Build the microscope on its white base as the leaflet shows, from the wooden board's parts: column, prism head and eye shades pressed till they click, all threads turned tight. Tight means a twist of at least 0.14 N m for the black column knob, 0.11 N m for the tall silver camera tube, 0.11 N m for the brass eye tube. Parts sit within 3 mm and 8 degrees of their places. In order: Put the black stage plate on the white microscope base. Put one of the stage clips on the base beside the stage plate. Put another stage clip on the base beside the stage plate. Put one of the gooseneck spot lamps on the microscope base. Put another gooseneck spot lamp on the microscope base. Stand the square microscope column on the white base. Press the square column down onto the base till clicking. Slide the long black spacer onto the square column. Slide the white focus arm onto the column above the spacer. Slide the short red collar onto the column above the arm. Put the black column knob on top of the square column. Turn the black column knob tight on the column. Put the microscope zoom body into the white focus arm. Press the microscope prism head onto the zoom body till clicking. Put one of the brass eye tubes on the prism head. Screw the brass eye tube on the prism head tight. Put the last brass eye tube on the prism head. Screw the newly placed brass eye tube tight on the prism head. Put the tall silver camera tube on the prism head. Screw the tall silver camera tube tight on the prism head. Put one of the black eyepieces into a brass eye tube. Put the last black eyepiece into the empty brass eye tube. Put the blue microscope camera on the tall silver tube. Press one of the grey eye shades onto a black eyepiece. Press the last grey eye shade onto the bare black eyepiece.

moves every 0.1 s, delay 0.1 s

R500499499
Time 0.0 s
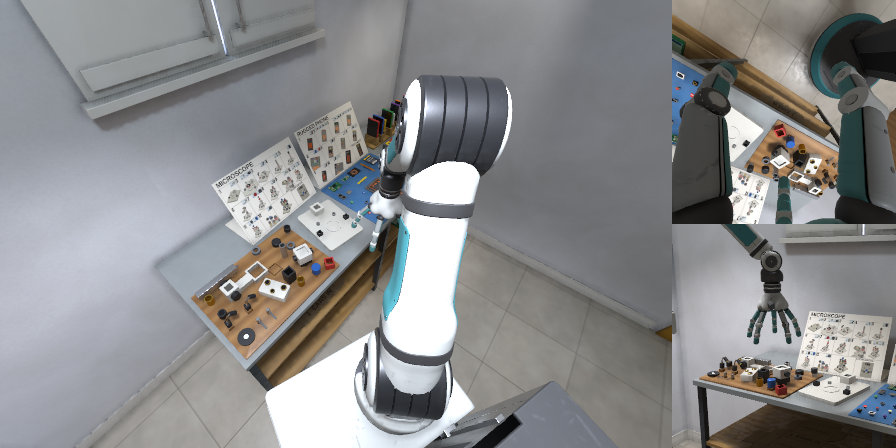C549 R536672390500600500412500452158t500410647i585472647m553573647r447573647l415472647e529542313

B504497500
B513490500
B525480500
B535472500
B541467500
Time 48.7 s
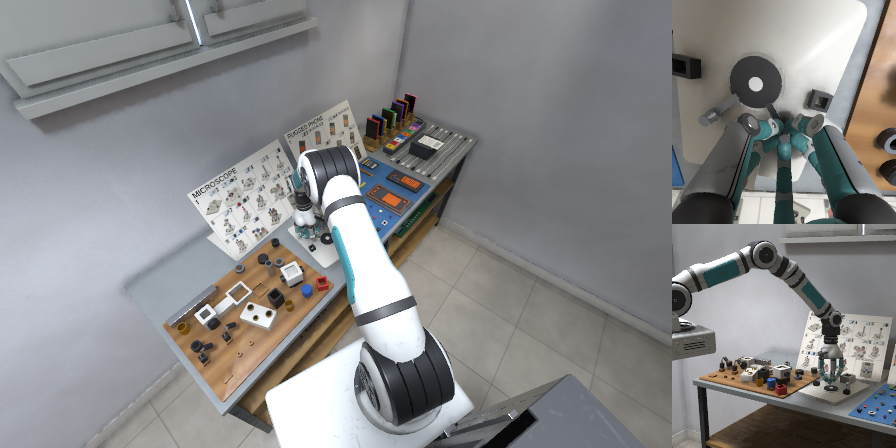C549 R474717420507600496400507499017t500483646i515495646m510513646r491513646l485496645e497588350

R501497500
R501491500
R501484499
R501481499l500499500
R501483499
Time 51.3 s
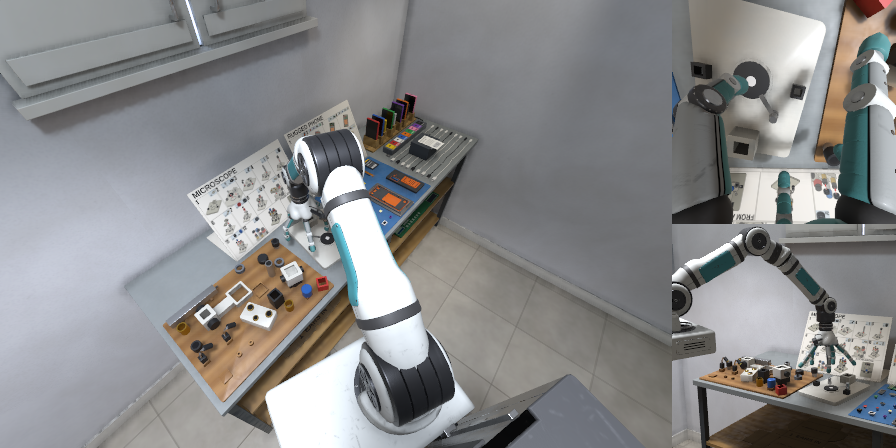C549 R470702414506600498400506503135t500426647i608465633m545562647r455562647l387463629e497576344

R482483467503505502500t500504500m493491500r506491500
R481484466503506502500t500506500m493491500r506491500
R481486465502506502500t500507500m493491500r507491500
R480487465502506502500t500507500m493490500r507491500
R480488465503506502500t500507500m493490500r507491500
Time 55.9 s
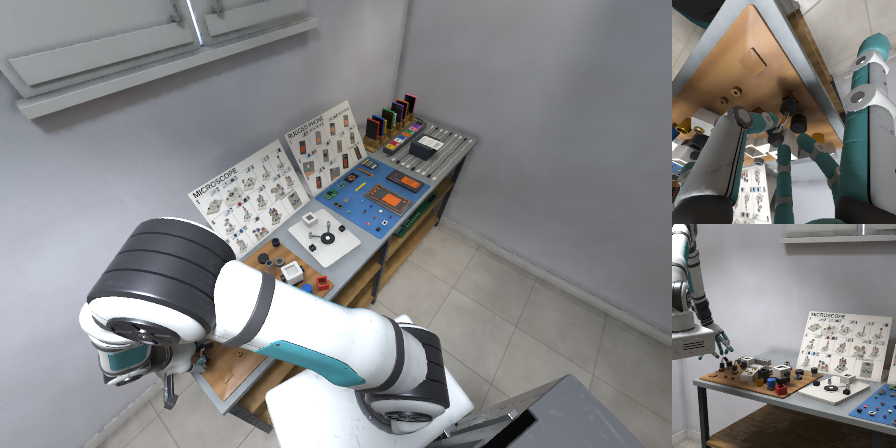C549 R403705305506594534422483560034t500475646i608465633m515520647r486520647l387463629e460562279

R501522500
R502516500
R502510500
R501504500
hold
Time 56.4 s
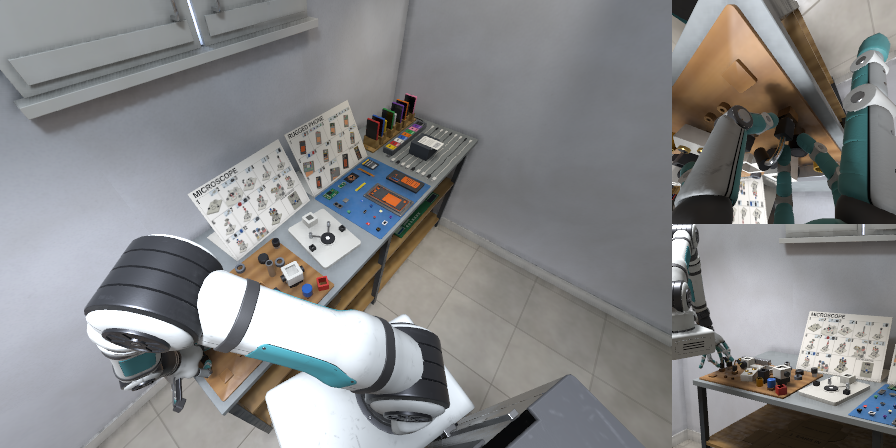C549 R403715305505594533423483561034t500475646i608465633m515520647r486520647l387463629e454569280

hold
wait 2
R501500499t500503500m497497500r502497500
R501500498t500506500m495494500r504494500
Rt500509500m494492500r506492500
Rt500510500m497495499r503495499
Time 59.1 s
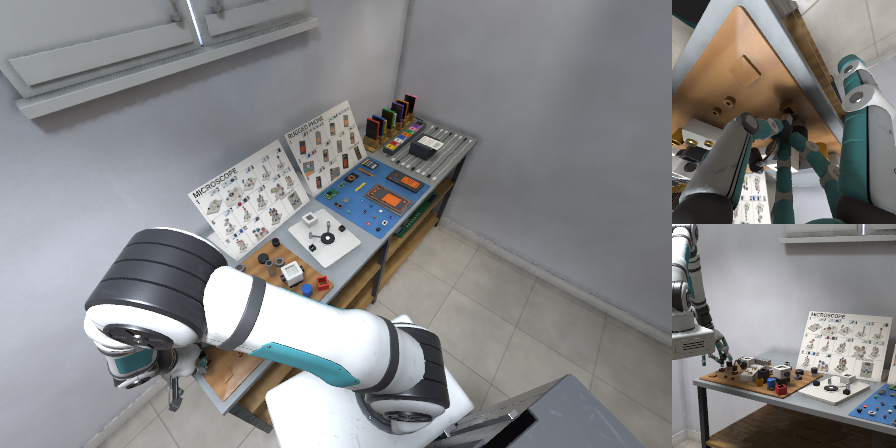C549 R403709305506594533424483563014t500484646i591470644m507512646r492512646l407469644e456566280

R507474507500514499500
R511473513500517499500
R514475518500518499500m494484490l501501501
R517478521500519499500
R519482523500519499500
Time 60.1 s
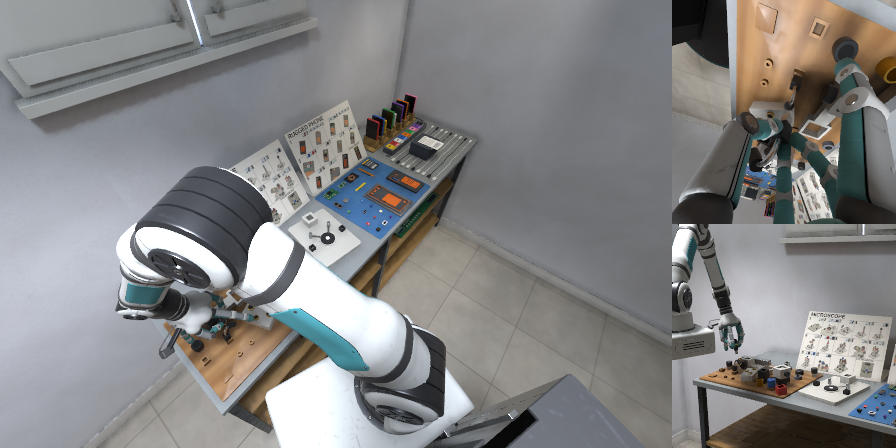C549 R420690325527594521476485596014t500484646i590471645m508512646r492512646l411471645e468556290

R522494527500518499500
R523495527499518499500
R523496527499519500500
R522497526500519500500
R522497526500518499500
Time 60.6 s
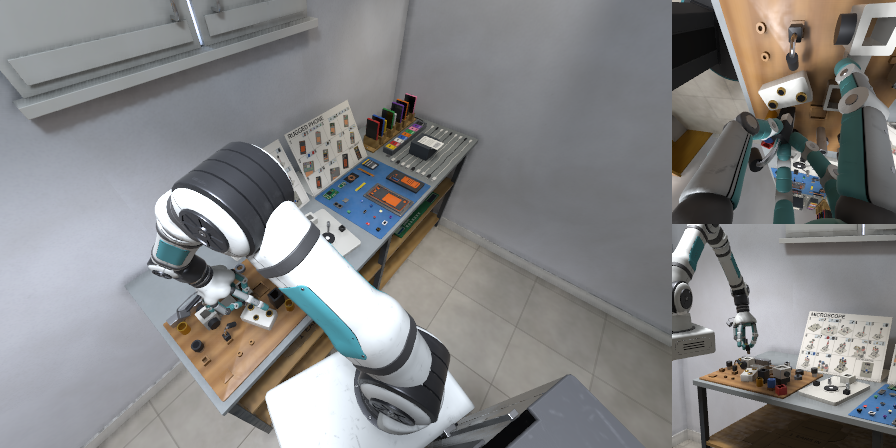C549 R431688339534594509511487599014t500484646i590471645m508512646r492512646l411471645e473555300

R523498527500518499500t500520487m495484490r506485490
R523499527499518500500
R523500527499518500500
R523500527500518500500
R523500526500518500500
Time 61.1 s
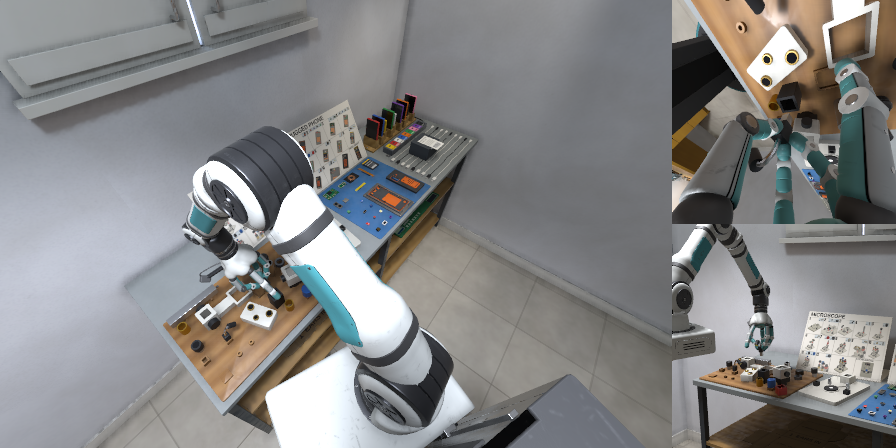C549 R444688354535594494546488588014t500484646i590471645m508512646r492511646l411471645e478557312

R523501526499519500500
R523501527499519500500
R523501527500518500500
R523502527500518500500
R523502526499518500500m496484491r505485491
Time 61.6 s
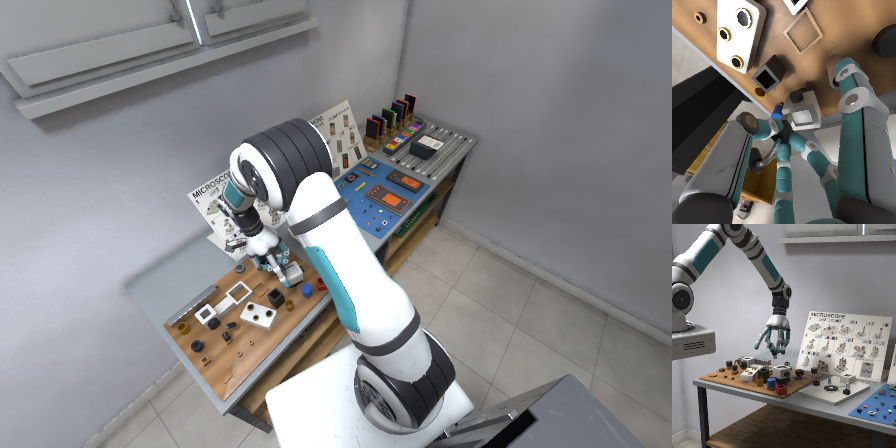C549 R455689367531593483571489569014t500484646i590471645m508512646r492511646l411471645e483559321

R523503526499518500500
R523503527500518500500
R524503527500519500500m495487492r507484490
R523503526499519501500t500516489m494499498r514481486
R523503526499518501500m493501499
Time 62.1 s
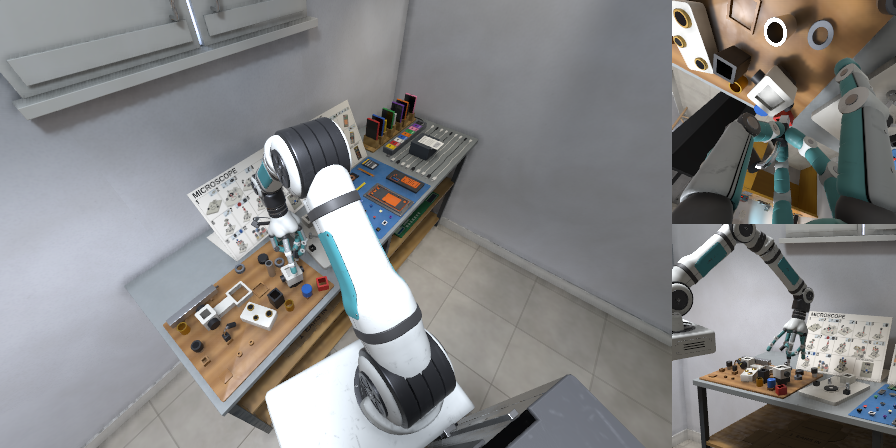C549 R466691381523593471591490540011t500488644i590471645m509502642r487513647l411471645e490564332

R523503526500518500500m492502499r515481485
R523504526500518500500
R524505526500518501500t500515490m491502498r516480485
R524505526500519501500
R523505526500519501500
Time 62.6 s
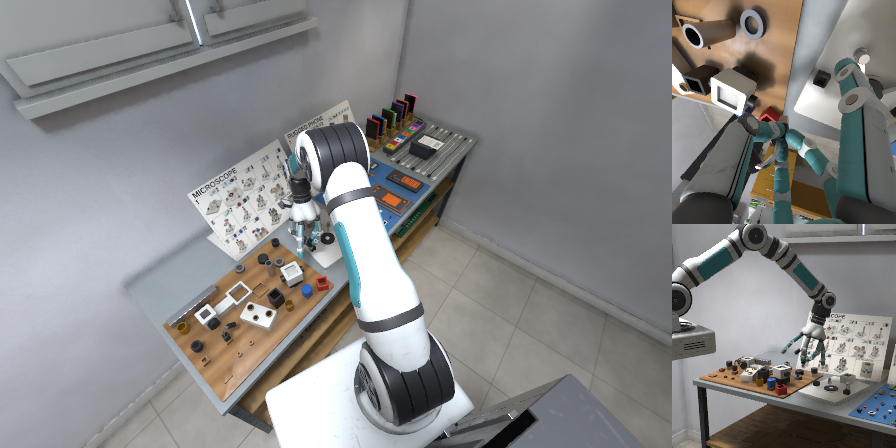C549 R478693395510593464599492507010t500488643i590471645m508505643r486513647l411471645e499571341

R523504526500518501500m491501498r518480484
R523505525500518501500
R523506525500518501500t499514491m491501498r519480483
R523506525500518501500
R523506525500519501500
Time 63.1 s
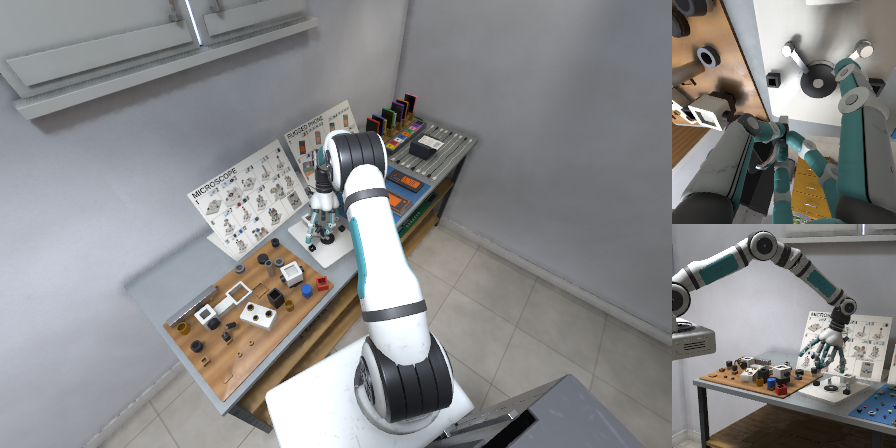C549 R489697409496593463596493473011t500488643i590471645m506507644r486513647l411471645e508580350

R522506525500519501500t499514491m491500496r520480481
R522507525500518501500t499514491r521480481
R522507524500518501500t499513492m490500497
R521508523500518501500t499513491r521479480
R519507521501516500500t499513491r521479480
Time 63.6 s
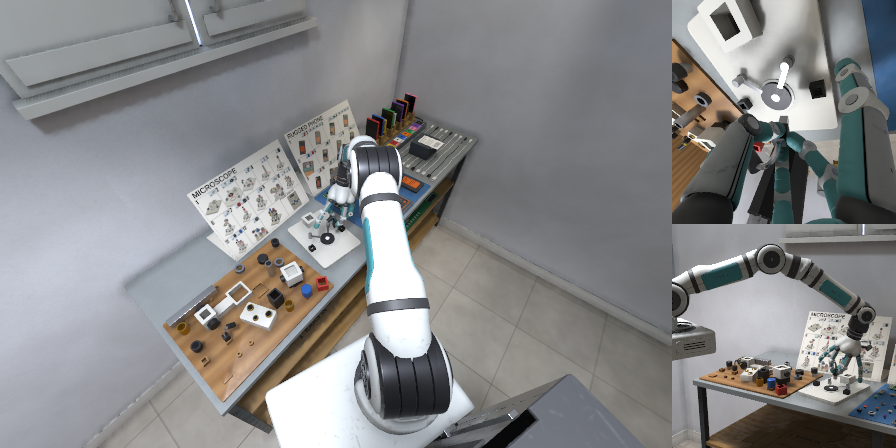C549 R501701423482592466581494442011t500488644i590471645m506509644r487513647l411471645e518591356

R515507517501513500500t498513492
R510507510501509500500t498513491r522479479
R505509504500505501500t498513492m491499496
R501506501t498513492
R500503499t498513492m491500496
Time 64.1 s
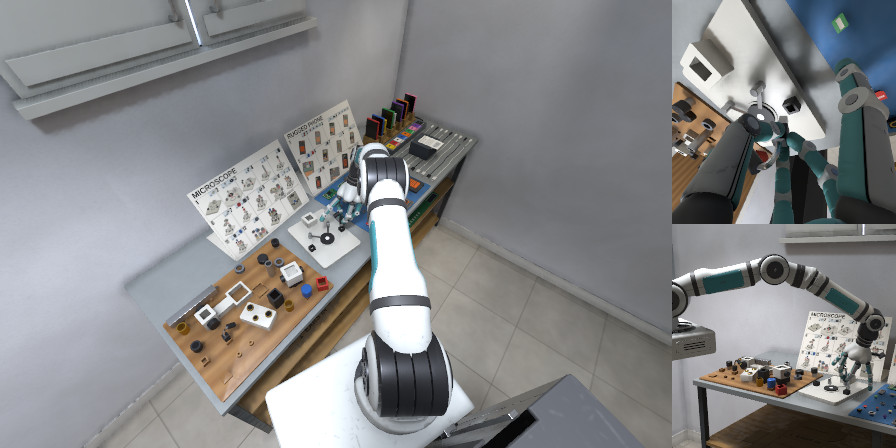C549 R506706430475592469569495428011t500488644i590471645m506509644r488513647l411471645e524600359

Rt498513492m491500497r522479479
R500499499t498513492
Rt498513492r521478479
Rt498513492r520477478
Rt498513492
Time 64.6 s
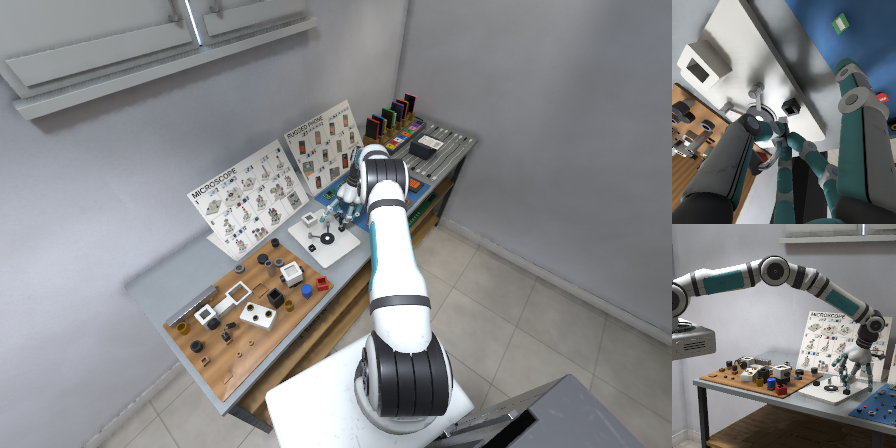C549 R506706430475592470569495428011t500488644i590471645m506509645r491514646l411471645e524600359

Rt498513491
Rt498513491m491500497
R499499498t498514491r518477479
Rt498514491
Rt498513492
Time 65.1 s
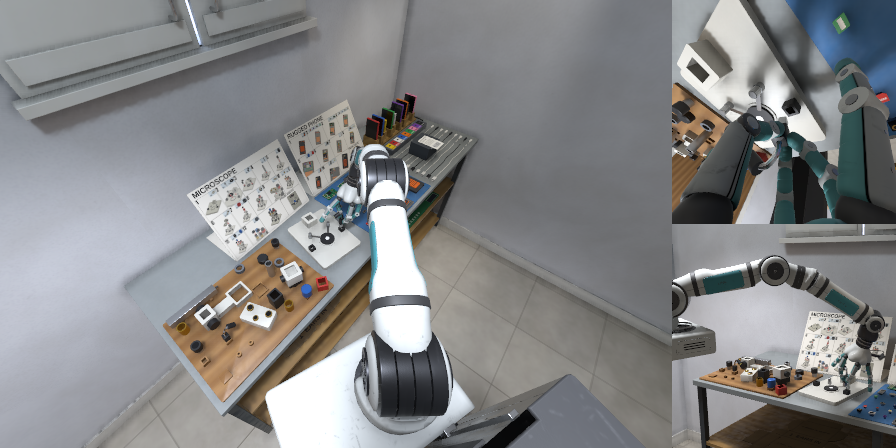C549 R506706430475592470569495428011t500487644i590471645m506509645r492514646l411471645e523600359

Rt498513492
Rt498513492m491501498r518476479
Rt498514491r518476478
Rt498514491
Rt498514491r517477479
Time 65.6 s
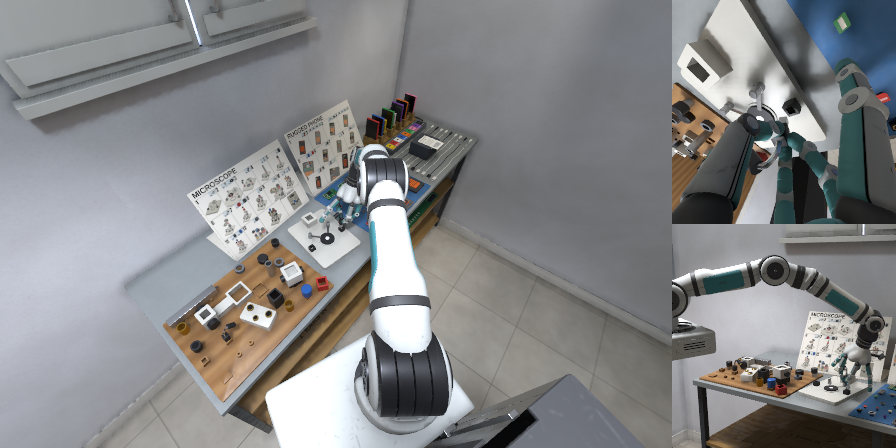C549 R506706430475592470569495428011t500487644i590471645m506510645r492514646l411471645e523600359

Rt498514491m492500497
Rt498514491r517476479
Rt498514491
Rt498514491
Rt498514491
R500499499502498498500t498514491m493500498
R499499500503495497500t498514491r516476479
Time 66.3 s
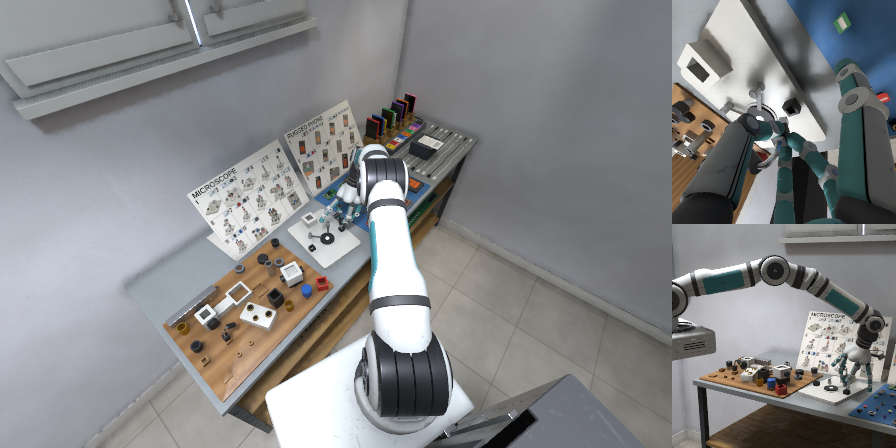C549 R506706430476592470570495428011t500487644i590471645m506510645r492514646l411471645e523600359

R498499500505492496500t498514491m493501498
R499499500507489495500t498514491
R499499500508488495500t498514491
R499499500508489495500t498514491
R500499499506492496500t498514491
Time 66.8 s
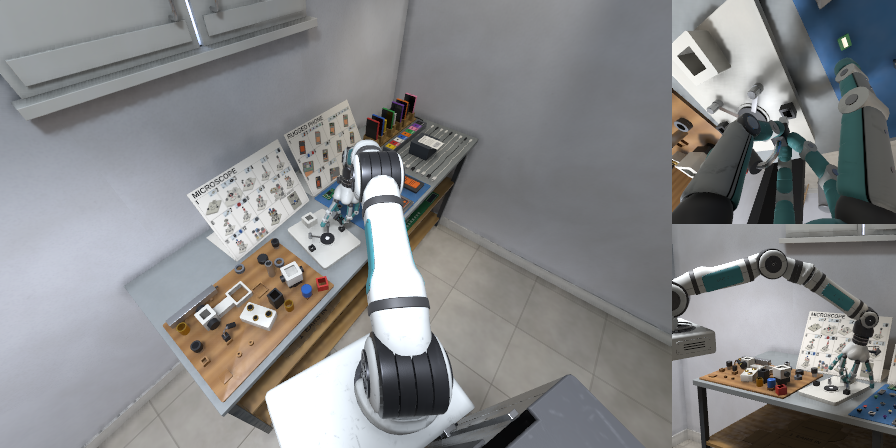C549 R506707431489597479582496443011t500487644i590471645m506510645r492514646l411471645e519593357

R500499499504494498500t498514491
R500499499502497499500t498514491m494501499
Rt498514491
R500499499t498514491
Rt498514491
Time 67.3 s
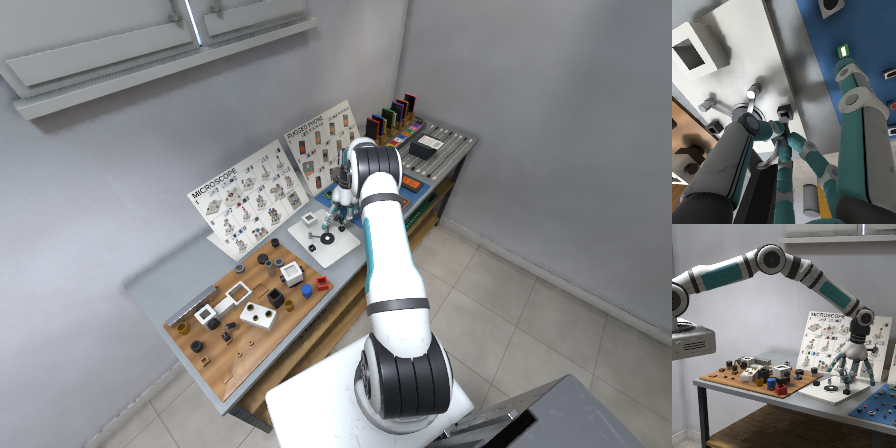C549 R506707431493598482585496447012t500487644i590471645m506511645r492514646l411471645e518591356

Rt498514491r516475479
Rt498514491
Rt498514491
Rt498514491
Rt498514491m495500498
Rt498514491
Rt498514491m495500499r515475479
Rt498514491
Rt498514491
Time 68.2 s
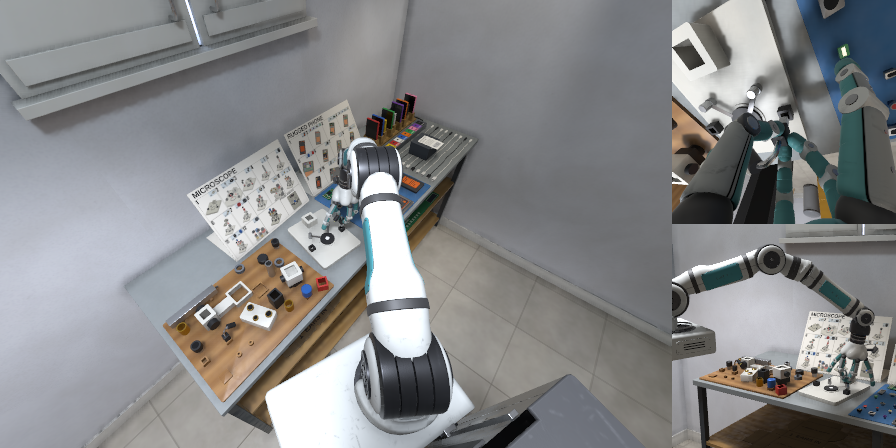C549 R506707431493598482585496447012t500487644i590471645m506511645r492513646l411471645e518591356

Rt498514491
R501501499500500501500t498514491r516475478
R501503499t498515491
R501504499500501502500t498515491
R500503499t498515491r515475479
R501503499t498515491m496500499
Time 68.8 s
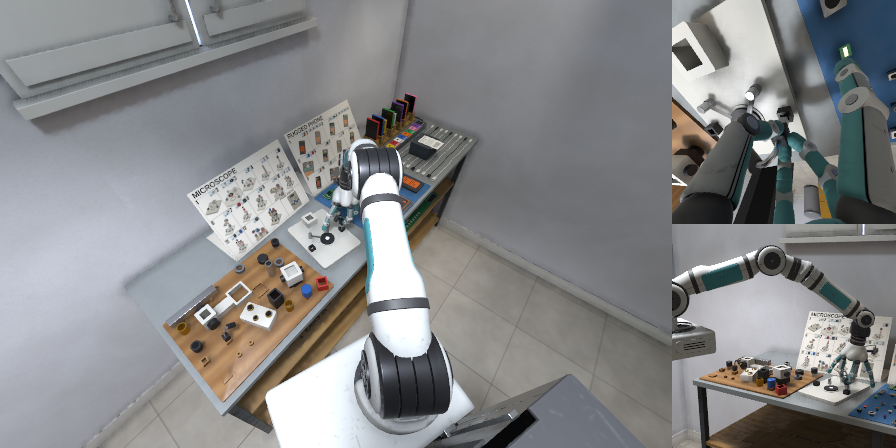C549 R506708431491598481584498446012t500486645i590471645m506511646r492513645l411471645e519592356

R500504499t498515490
R500504499t498516490
R500504499t498516490
R501504499t498516490
R501504499t498516490
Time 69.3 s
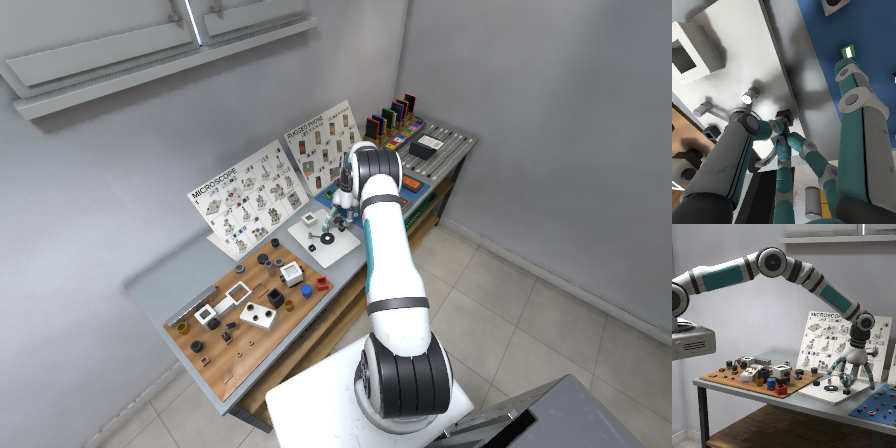C549 R506711431490598482584498446012t500486645i590471645m506511646r492512645l411471645e519594357

R500504499t498516490
R500504499t498516490r514476480
R500503499t498516490
R500503499t498516490
Rt498516490
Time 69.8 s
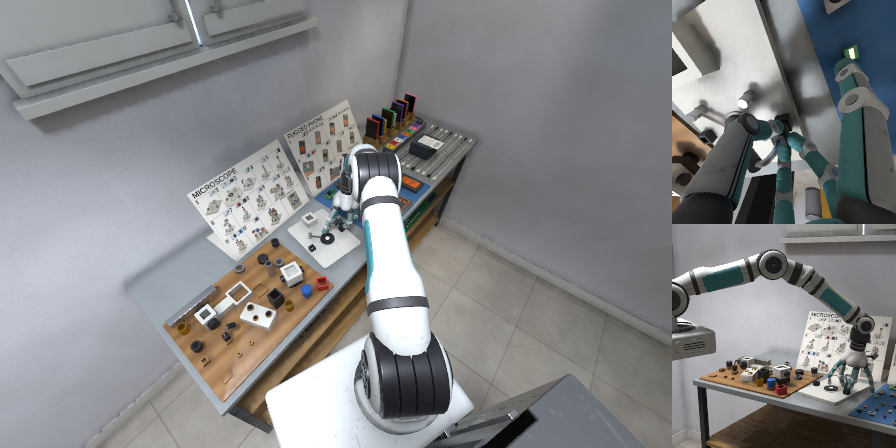C549 R506713431490598482584498446012t500486645i590471645m506511646r492512645l411471645e519595357

R500499499t498516490r513477482
Rt498516490r513476481
Rt498516490r514476480
Rt498516490m497500499r513476481
Rt498516490
Rt498516490
Rt498515491r512478483
Rt499507496m499500499r506489493
R500500499t500499500m500501500r500499500
Rr500501500
Rt500499500m500501500
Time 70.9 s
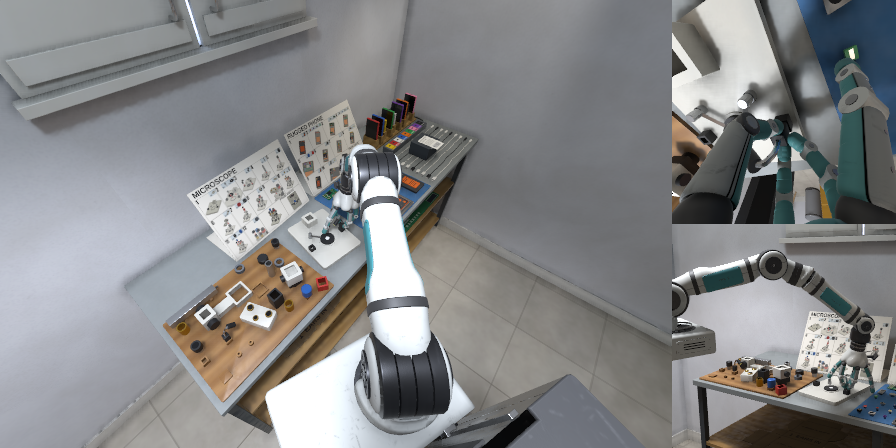C549 R506713431490598482584498446014t500485645i590471645m507511646r491514646l411471645e519595358

Rm501501500r500500499
Rt500498500m502502500r499501499
Rt500494500i504499498m504506501r496504500l496499498
Rt500488500i513496492m507510500r493508500l487496492
Rt500491501i513496492m507508501r494506501l487496492
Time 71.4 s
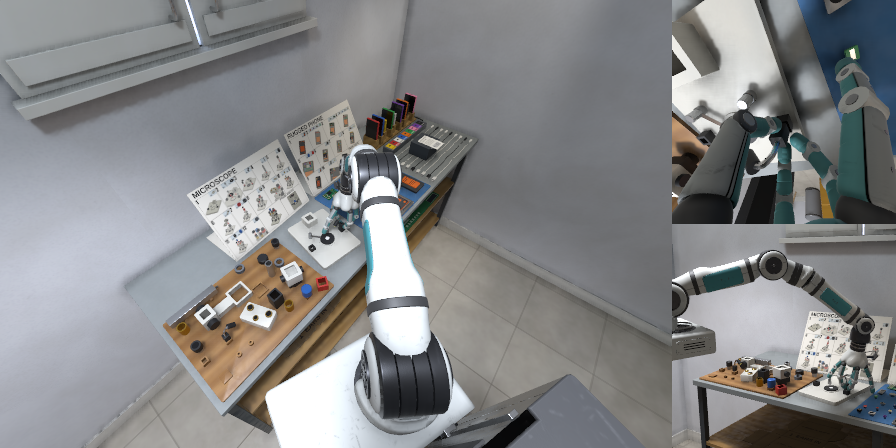C549 R506714431490598482584498446023t500480645i591470644m510515646r489517645l409471645e519596358

Ri513496491r497504501l487496492
Ri512496491l488496491
R500494499i510497492l491497492
R500486499i507498494
R501476499i503499497
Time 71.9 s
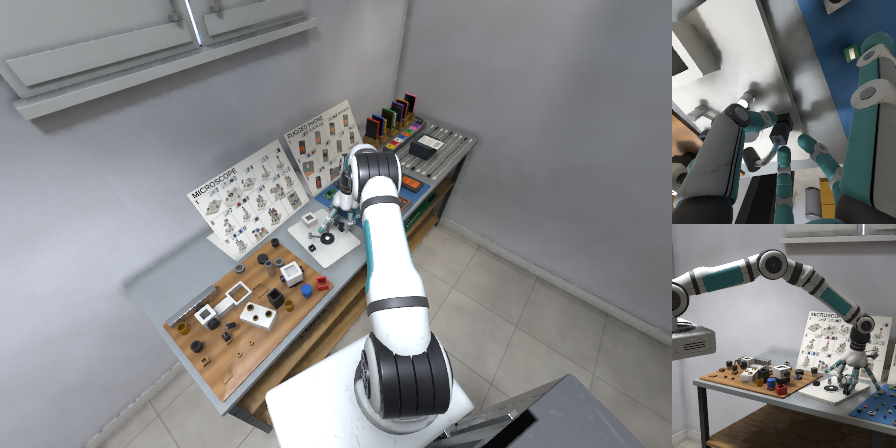C549 R506712431490598481584498446038t500473646i610464631m515521647r484522646l392465633e519595357

R501469499l495498496
R500471499
R500477499l496498496
R500486499l498499498
hold
